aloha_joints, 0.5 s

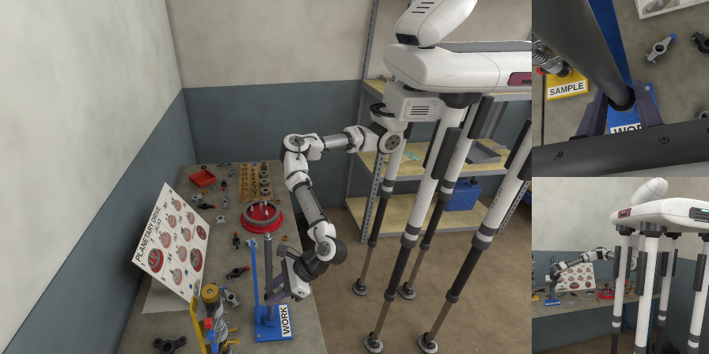R joints -18 94 -108 94 49 -86 -68, 636 501 145, 70 11 -71, 14 -99 -1, 32. Torso joints 658. Base. Camera 590 980 845, 8 -84 -54, -100 -7 -3
[-0.318, 1.637, -1.879, 1.640, 0.856, -1.498, -1.189, 0.29, 0.658, 0.000, 0.000, 0.000]

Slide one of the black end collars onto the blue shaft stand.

[-0.371, 1.506, -1.991, 1.535, 0.740, -1.411, -1.117, 0.21, 0.659, 0.000, 0.000, 0.000]
